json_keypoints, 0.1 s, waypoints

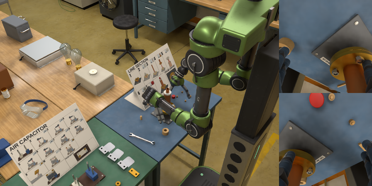R 405 -97 954, -24 20 -95, -65 -76 0, 125, tips 0 -67 148, 12 74 146, -12 74 147. L 398 78 953, -23 -20 -95, 64 -76 0, 126, tips 0 78 144, 12 -74 147, -12 -74 146. Base. Camera -354 1052 2200, 52 -54 -66, -74 -67 -4
{"right": {"points": [433.1, -120.6, 1067.7, 451.4, -41.4, 953.6, 357.7, -151.6, 953.7], "thumb": [0.0, -67.5, 148.5], "index": [11.5, 74.4, 146.2], "middle": [-11.5, 74.3, 146.6]}, "left": {"points": [425.7, 101.8, 1066.8, 444.6, 22.1, 952.7, 350.4, 133.8, 952.6], "thumb": [0.0, 78.4, 144.2], "index": [11.5, -73.7, 146.6], "middle": [-11.5, -74.0, 146.3]}, "base": [0.0, 0.0, 0.000]}

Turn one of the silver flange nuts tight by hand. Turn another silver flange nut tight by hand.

{"right": {"points": [441.2, -105.5, 1067.4, 459.6, -26.5, 952.8, 365.2, -138.0, 953.9], "thumb": [0.0, -73.9, 145.8], "index": [11.5, 74.3, 146.3], "middle": [-11.5, 74.3, 146.1]}, "left": {"points": [436.3, 99.9, 1067.5, 454.6, 19.9, 953.4, 361.0, 132.1, 953.3], "thumb": [0.0, 75.3, 145.2], "index": [11.5, -73.1, 146.4], "middle": [-11.5, -74.0, 146.4]}, "base": [-0.5, 0.3, 0.000]}
